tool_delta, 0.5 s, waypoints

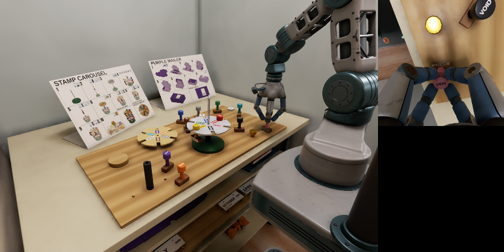R 337 372 852, 1 100 0, 31 0 95, 23, tips 0 -21 159, 21 0 158, 0 22 159, -21 0 158. Base. Camera 452, -1 43 90, 100 2 0

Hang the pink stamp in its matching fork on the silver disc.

R513479462500500471482t500516492i482500490m500478489r520500490 B500500500
